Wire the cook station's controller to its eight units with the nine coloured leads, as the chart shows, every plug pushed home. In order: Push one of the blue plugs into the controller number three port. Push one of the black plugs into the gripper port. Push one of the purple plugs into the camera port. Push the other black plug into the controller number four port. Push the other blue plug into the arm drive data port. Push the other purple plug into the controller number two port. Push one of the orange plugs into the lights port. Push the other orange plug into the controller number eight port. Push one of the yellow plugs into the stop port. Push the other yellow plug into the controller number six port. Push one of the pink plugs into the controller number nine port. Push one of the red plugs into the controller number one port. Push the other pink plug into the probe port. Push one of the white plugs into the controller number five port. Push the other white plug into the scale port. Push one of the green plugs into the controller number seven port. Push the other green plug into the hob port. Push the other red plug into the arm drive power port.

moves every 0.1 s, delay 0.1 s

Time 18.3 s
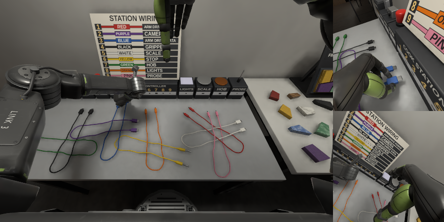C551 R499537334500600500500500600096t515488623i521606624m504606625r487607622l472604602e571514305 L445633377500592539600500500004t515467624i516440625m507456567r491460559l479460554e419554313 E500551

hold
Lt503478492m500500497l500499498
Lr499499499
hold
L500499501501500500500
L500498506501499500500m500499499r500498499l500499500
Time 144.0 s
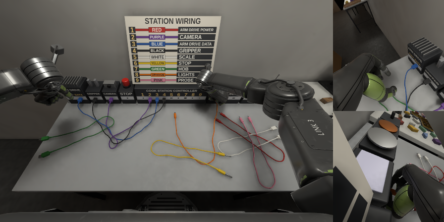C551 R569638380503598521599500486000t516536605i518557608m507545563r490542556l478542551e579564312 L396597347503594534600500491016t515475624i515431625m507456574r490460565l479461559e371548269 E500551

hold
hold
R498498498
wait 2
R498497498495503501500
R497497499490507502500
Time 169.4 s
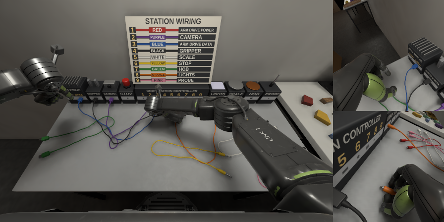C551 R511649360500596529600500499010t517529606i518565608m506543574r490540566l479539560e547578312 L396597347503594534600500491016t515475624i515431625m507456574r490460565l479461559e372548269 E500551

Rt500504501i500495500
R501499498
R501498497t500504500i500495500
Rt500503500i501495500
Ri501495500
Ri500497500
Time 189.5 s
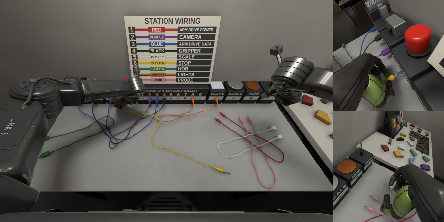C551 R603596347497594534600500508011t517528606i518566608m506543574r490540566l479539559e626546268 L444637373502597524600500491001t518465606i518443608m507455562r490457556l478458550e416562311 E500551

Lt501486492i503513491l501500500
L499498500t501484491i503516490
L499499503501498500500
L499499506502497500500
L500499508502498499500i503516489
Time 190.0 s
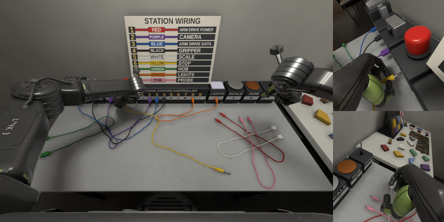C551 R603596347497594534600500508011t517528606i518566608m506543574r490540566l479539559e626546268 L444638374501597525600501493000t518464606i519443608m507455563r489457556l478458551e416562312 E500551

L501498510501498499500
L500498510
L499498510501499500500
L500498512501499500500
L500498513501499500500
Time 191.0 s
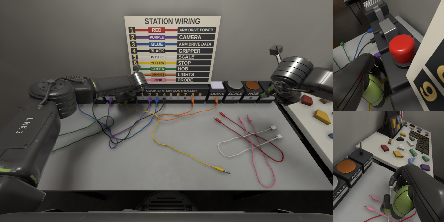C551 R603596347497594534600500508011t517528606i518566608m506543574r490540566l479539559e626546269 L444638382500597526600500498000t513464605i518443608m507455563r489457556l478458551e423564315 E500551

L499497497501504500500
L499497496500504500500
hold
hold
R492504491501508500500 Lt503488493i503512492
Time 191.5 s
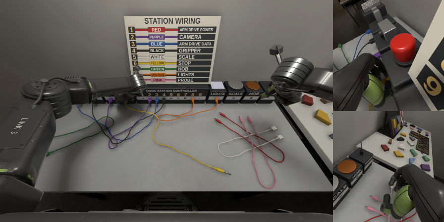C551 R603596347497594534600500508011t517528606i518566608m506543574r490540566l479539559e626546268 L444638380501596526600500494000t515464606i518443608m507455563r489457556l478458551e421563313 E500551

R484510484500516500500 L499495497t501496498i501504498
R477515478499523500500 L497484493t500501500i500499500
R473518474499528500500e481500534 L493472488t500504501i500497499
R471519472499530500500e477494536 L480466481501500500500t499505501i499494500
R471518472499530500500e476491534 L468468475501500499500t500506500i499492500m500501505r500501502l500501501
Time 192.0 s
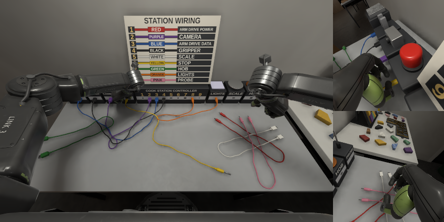C551 R594604336509594532596500471011t517528606i518566608m506543574r490540566l479539559e621546278 L442630377501596527600501494004t515466606i518441608m507455563r489457556l478458551e416559312 E500551

R472517473499530500500e474489532 L461470473502501499500t501504500i499495500m500501506r500502506l501502505
R472516474499530501500e473487529 L459471472502501500500m500500506r500501504l500501504
R473515474499530501500e474488525 L459473472501501500500t502501500m500500506r500501506l501501506
R473514473498531501500e477492521 L460472472502501500500m500500505r500501505
R474514473499531502500e482502516 L461472472r501502503l501501504
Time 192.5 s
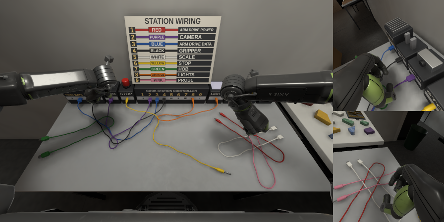C551 R580614322525594522566500425011t517528606i518566608m506543574r490540566l479539559e609541294 L421614363503595530600500492011t517471606i517434608m507456572r490459563l478460557e393549299 E500551

R474516474499531502500 L461472472501500500500r500500502
R474520474499530502500 L461472473502500500500r500500501
R474523474500530502500 L462473474502501500500m500500501
R475526474500531502500 L469478478
R475529474500531502500 L478483484501500500500
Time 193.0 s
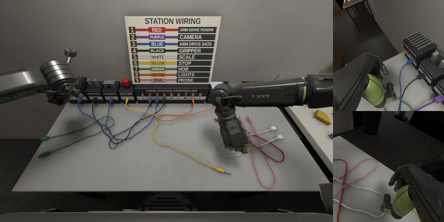C551 R566624308531595505515500401011t517528606i518566608m506543574r490540566l479539559e603546300 L400600350503594534600500491011t517471606i517434608m507456574r490460566l479461560e375545276 E500551

R474531473500530502500 L489491492
R475532473500528502500
R479527477500521502500
R485520483501513501500
R491510490501506501500
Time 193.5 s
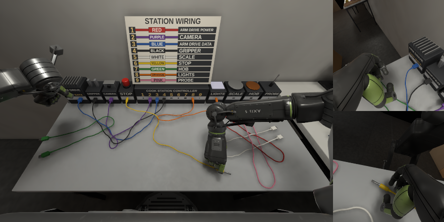C551 R553640294529595490469500405011t517528606i518566608m506543574r490540566l479539559e603557299 L396597347503594534600500491011t517471606i517434608m507456574r490460566l479461560e371545269 E500551

R497503496
R500500499500501501500
hold
hold
hold
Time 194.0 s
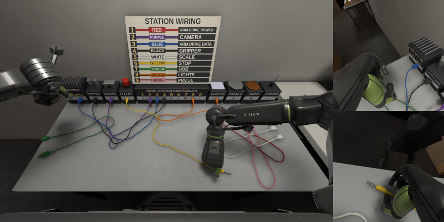C551 R552641293528595490465500406011t517528606i518566608m506543574r490540566l479539559e604559299 L396597347503594534600500491011t517471606i517434608m507456574r490460566l479461560e371545269 E500551

R502500500 L501498499
L502498499
R502500499
hold
hold
hold
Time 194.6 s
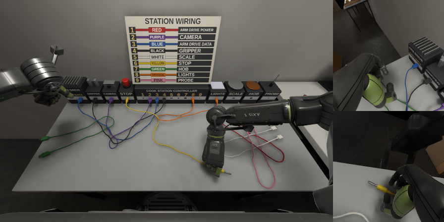C551 R552642293528596490465500406011t517528606i518566608m506543574r490540566l479539559e604559299 L396597347503594534600500491011t517471606i517434608m507456574r490460566l479461560e371545269 E500551

R503502496500501500500
R505505493500503500500
R506507492500504500500
R506509492500503500500
R505511494500502500500
R503512496
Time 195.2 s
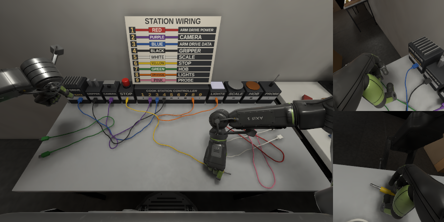C551 R554645290527595488461500408011t517528606i518566608m506543574r490540566l479539559e606561297 L396597347503594534600500491011t517471606i517434608m507456574r490460566l479461560e371545269 E500551

R501509499
R500505499
R500502499
hold
hold
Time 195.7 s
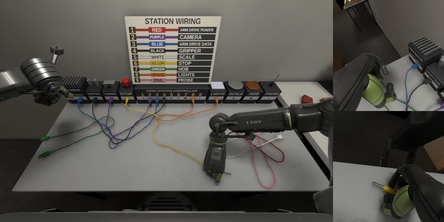C551 R555649289527595488461500408011t518528606i518566607m506543574r490540566l479539559e606563296 L396597347503594534600500491011t517471606i517434608m507456574r490460566l479461560e371545269 E500551

R500499499t500505500i501495500
R500498499
Ri500495500
Ri500495500
Ri500495500
Rt500502500i501495500
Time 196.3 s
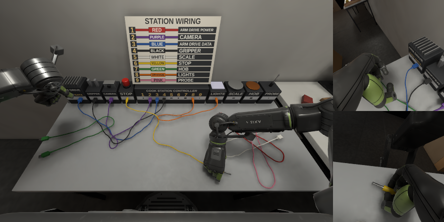C551 R555649289527595488461500408003t518533606i518560608m506543574r490540566l479539559e606563296 L396597347503594534600500491011t517471606i517434608m507456574r490460566l479461560e371545269 E500551

R501497499t500501499i501498499
R501493500t501508496i502493495m500500498r500500498l500501498
R500481500t501514492i502488491m500500497r500500497l501500497
R498470502500498501500t502515492i502487491m500500497r500500497l501501497
R494462511501490501500t502516492i501485492m500500497r500500497l501501498
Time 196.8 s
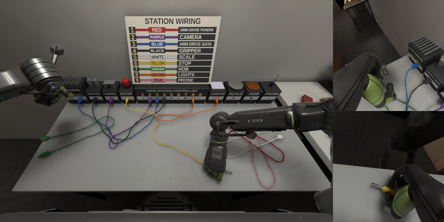C551 R555645289527595488461500408001t518534605i521556607m507544572r490540564l479539558e607561296 L396597347503594534600500491011t517471606i517434608m507456574r490460566l479461560e371545269 E500551

R489460520501481500500m500500497r500500497l501500498
R485465528500475500500m500500497r500500497l500500498
R483474533499472500500m500500497r500500497l500500498 L500499499
R483480534500470500500
R483484533500470500500m500500497r500501497l500501498
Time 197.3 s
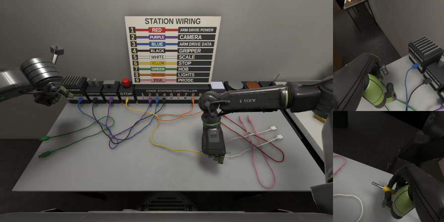C551 R549627302528596498495500400000t518535606i519556608m507544568r490540560l479540554e596552305 L396597347503594534600500491011t517471606i517434608m507456574r490460566l479461560e371545269 E500551

R483489533500470501500
R483494533500470501500e461487515
R484497534500470501500m500501498r499501499l500501499e459483513
R484498534500470500500
R485499534501470501500
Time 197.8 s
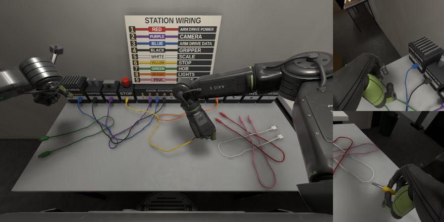C551 R539621321523596512550499413000t518535606i519556608m507544564r490541557l478541552e576546314 L396597347503594534600500491011t517471606i517434608m507456574r490460566l479461560e371545269 E500551

R485503534500470501500r500502499
R485506534500470501500
R484511534500470501500
R484517535500470500500
R484521535500470500500
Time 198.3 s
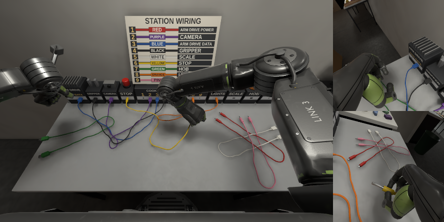C551 R530624341512597522588500453000t518535606i519556608m507545563r490543556l478542551e562546316 L396597347503594534600500491011t517471606i517434608m507456574r490460566l479461560e372545269 E500551

R482523536500471501500
R481523536500474501500
R482519529501483501500
R485513520501493501500e483522499
R491507510501498501500
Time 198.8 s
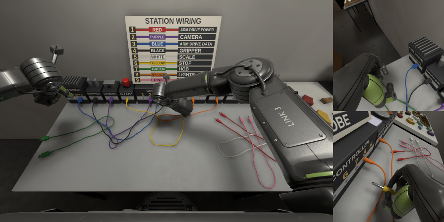C551 R519636360501597523600499498000t518535606i519556608m507545563r490543556l478542551e550553317 L396597347503594534600500491011t517471606i517434608m507456574r490460566l479461560e372545269 E500551

hold
hold
hold
hold
hold
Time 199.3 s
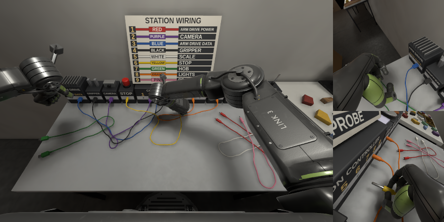C551 R516637363500597524600500500000t518535606i519556608m507545563r490543556l478542551e548556317 L396596347503594534600500491011t517471606i517434608m507456574r490460566l479461560e372545269 E500551

R501500504500501500500
R502500510500502500500e494511499
R502500514e495515498
R502500515500502500500e493515497
R501500513e491512497
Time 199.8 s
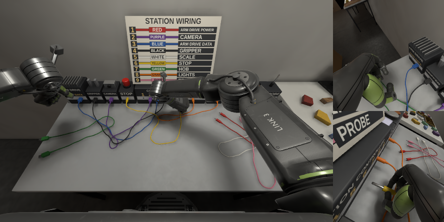C551 R517638368501597524600500498000t518535606i519556608m507545563r490543556l478542551e547560316 L396597347503594534600500491011t517471606i517434608m507456574r490460566l479461560e372545269 E500551

R501500510e493509497
R501499507e494507498
R501499504e496507498
R501498503e498506498
R502499503e498505498
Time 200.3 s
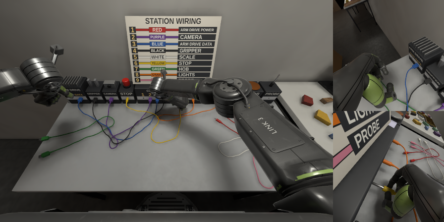C551 R517638373501597524600500497000t517535606i519556608m507545563r490543556l478542551e544565315 L396597347503594534600500491011t517471606i517434608m507456574r490460566l479461560e372545269 E500551

hold
hold
hold
hold
hold
R502498499
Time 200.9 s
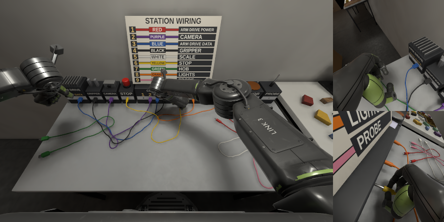C551 R517638373501597524600500497000t517535606i519556608m507545563r490543556l478542551e544566315 L396597347503594534600500491011t517471606i517434608m507456574r490460566l479461560e372545269 E500551

hold
hold
hold
R501499503501503500500
R500499506501506500500
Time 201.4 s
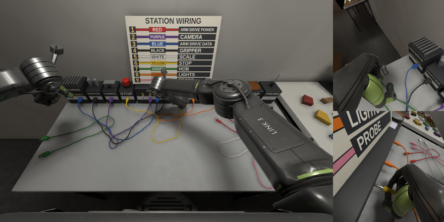C551 R517638374501597524600500497001t517535606i519556608m507545563r490543556l478542551e544566315 L396597347503594534600500491011t517471606i517434608m507456574r490460566l479461560e372545269 E500551

R500499508t504516491i503485490e482510495
R501499509501503501500e485510496
R502500510e484508495
R502499510500501500500e480507494
R502500512500501500500
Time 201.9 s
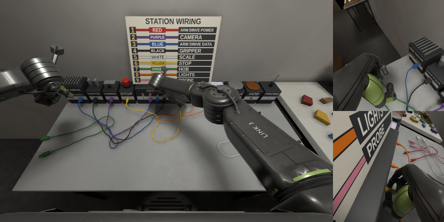C551 R516638378502597524599500490000t516535605i519556607m507545563r490543556l478542551e538570314 L397597347503594534600500491011t517471606i517434608m507456574r490460566l479461560e372545270 E500551

R502500512501502500500
R502500511
R503500507e459507481
Rt505514493e468505485
hold
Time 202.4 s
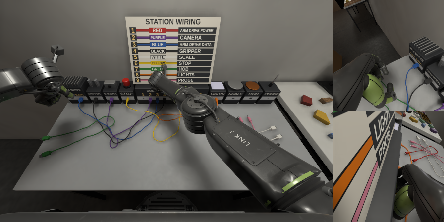C551 R516639382503597524599500487000t514536605i519556607m507545563r490543556l478542551e522573309 L396597348503594534600500491011t517471606i517434608m507456574r490460566l479461560e372545271 E500551

Re499501501
hold
hold
R503500501e526489516
R503499496e544481525
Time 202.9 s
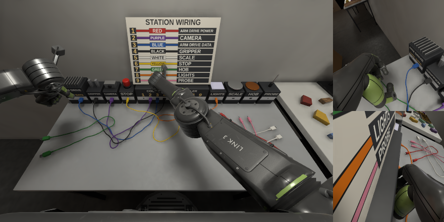C551 R516639383503597525599500487000t513536604i519557607m507545563r490543556l478542551e518574306 L397597347503594534600500491011t517471606i517434608m507456574r490460566l479461560e372545271 E500551

R504499495e531486517
Re508497505
hold
hold
Rt503511494i502488493 L515502499
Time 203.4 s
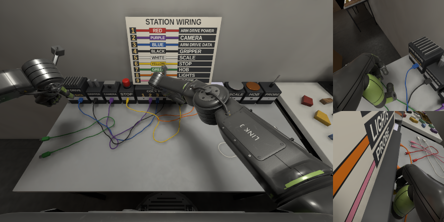C551 R517639380503597525599500488000t515535605i520556607m507545563r490543556l478542551e532568312 L397598347503594534600500491011t517471606i517434608m507456574r490460566l479461560e372545269 E500551

R503497497t501504498i500496498 L529506499500499501500
R504487493t500499500i501501500 L541510499499498501500
R509476488t500497500i501503500e532486511 L547512498499498500500
R522470486500499500500t499496499i500505499 L549512497499498500500
R534472484501497500500t501495501i499508500m500499505r500498504l501498502 L548512497499498500500
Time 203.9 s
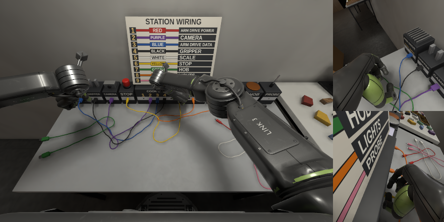C551 R519633377503597525599500488003t515533606i519558608m507545563r490543556l478542551e539564314 L415603346502594533600500494011t517471606i517434608m507456574r490460566l479461560e378545281 E500551

R542475483501497500500t502497500m500498507r500499503l500499503 L547512498499498500500e531501536
R546478482501497500500t502498500i499504500m500499507r500498506l500498506 L548514499499498499500e537490536
R547479482501497500500i499501500m500500506 L550514499499498499500e544482536
R548480482501497500500r500500504l500500503 L550513498499498500500e548487534
R548481482501497500500r500500502l501500502 L549512498499498500500e545503529
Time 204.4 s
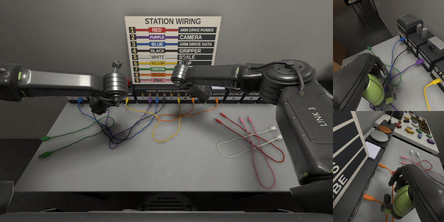C551 R542620369502596528600500494011t517528606i518565607m507543572r490541562l478539557e571552315 L440610346501595532600500498011t517471606i517434608m507456574r490460566l479461560e397542301 E500551

R548482482501497500500m500500501r500500502 L549513498499498500500e544515525
R548483482501497500500r500500502 L549514498499498500500
R548482483501497500500r500500502l500500501e548494472 L549514498499498500500
R548482483501497500500r500499501e545495469 L549514498499498500500
R548482482501497500500r500499501 L549514498499498499500
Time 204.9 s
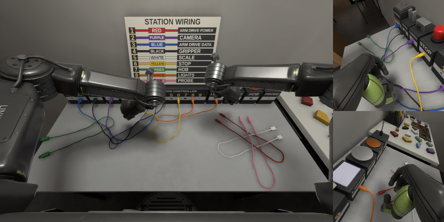C551 R568611360500595530600500500011t517528606i518565608m507543574r490541566l479539559e598545303 L466619345499595531600501502011t517471606i517434608m507456574r490460566l479461560e421548314 E500551

R547482482501497500500 L548513499499498499500
R546481483502497499500 L547513498
R546481483502497499500 L540511498500499500500
R545481483501497500500 L529508499
R538484486501497500500 L515504499500499499500
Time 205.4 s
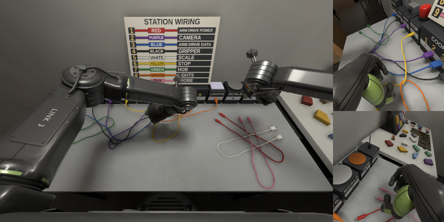C551 R593602351498594533600500506011t517528606i518565608m507543574r490540566l478539559e618542282 L491626344497596529600501505011t517471606i517434608m507456574r490460566l479461560e446556317 E500551

R527487489 L504501499
R514492494
hold
R500499499500499500500
R499499499
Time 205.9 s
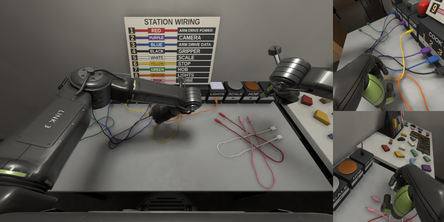C551 R604598348497594534600500509011t517528606i518565608m507543574r490540566l478539559e625543269 L493627345498596529600500506011t517471606i517434608m507456574r490460566l479461560e450557317 E500551

hold
hold
hold
R498498499 L498499499
R497498499 L497499499
R497498499
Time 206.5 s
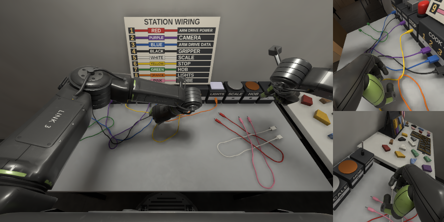C551 R604598348496594534600500509011t517528606i518565608m507543574r490540566l478539559e625543269 L493627344498596529600500506011t517471606i517434608m507456574r490460566l479461560e450557317 E500551

L498499499
hold
hold
hold
B500496500
B501490500
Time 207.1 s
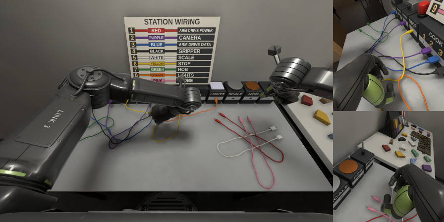C551 R603598348496594534600500509011t517528606i518565608m507543574r490540566l478539559e625543269 L493627344498596529600500506011t517471606i517434608m507456574r490460566l479461560e450557317 E500551

B501483500
B501476500
B501469500
B501463500
B501458500
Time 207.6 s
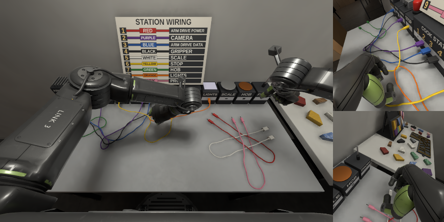C551 R604598348497594533600500509011t517528606i518565608m507543574r490540566l478539559e624543269 L493627344498596529600500506011t517471606i517434608m507456574r490460566l479461560e449557317 E500551

B502453499
B502449499
B502445500
B502443500
L499499499 B502441499
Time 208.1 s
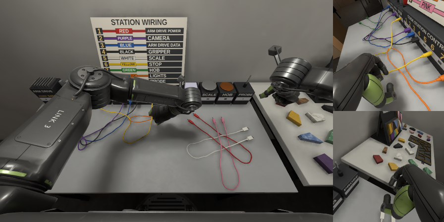C551 R604598348496594534600500509011t517528606i518565608m507543574r490540566l478539559e623543269 L493627344498596529600500506011t517471606i517434608m507456574r490460566l479461560e447557317 E500551

B502441499
B502441500
B502442500
B502444500
B502446499
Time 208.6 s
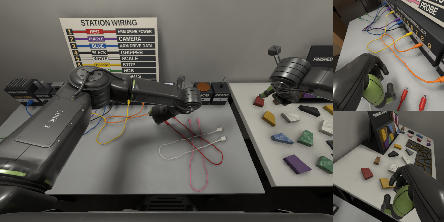C551 R603598348496594534600500509011t517528606i518565608m507543574r490540566l478539559e622543269 L493627344498596529600500506011t517471606i517434608m507456574r490460566l479461560e446557317 E500551

B502451499
B502455500
B502460500
B501465500
B501472500
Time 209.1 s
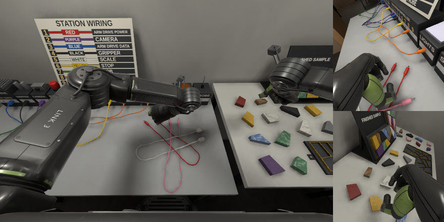C551 R603598348496594534600501509011t517528606i518565608m507543574r490540566l478539559e623543269 L492627344498596529600500506011t517471606i517434608m507456574r490460566l479461560e447557317 E500551

B501479500
B501486500
B500492500
hold
hold
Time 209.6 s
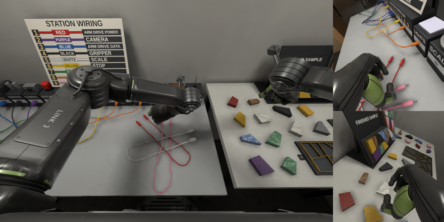C551 R602598348496594534600501509011t517528606i518565608m507543574r490540566l478539559e624543269 L492627344498596529600500506011t517471606i517434608m507456574r490460566l479461560e448557317 E500551

hold
hold
hold
R500499499 L501508499
L502518499e506517498
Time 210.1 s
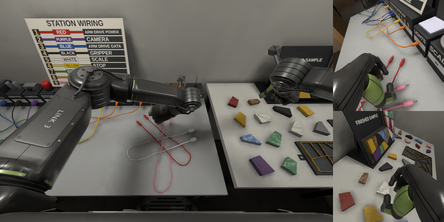C551 R603598348496594534600500509011t517528606i518565608m507543574r490540566l478539559e625543269 L493627345498596529600500506011t517471606i517434608m507456574r490460566l479461560e450557317 E500551

L504526499500501500500e505530495
L505529498500502500500e505536493
L504525498501503500500e505530493
L502518498501504500500e502523494
L501508499e500512496
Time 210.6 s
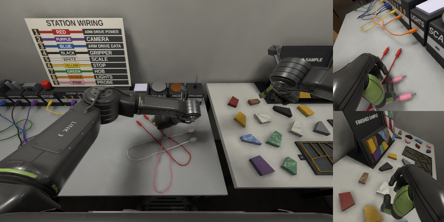C551 R603598348496594533600500509011t517528606i518565608m507543574r490540566l478539559e625543269 L495641344499596529600500503011t517471606i517434608m507456574r490460566l479461560e452571314 E500551

hold
hold
hold
L504500501
L509501504e511507496
L512502505e515512494
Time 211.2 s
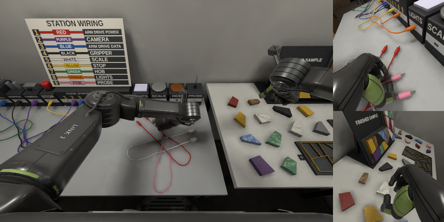C551 R603598348496594534600500509011t517528606i518565608m507543574r490540566l478539559e625543269 L497642344499596529600500501011t517471606i517434608m507456574r490460566l479461560e453574313 E500551

L514503505500499500500
L515503506
L514503506
L511506505500499499500e518507493
L508508503e516512492
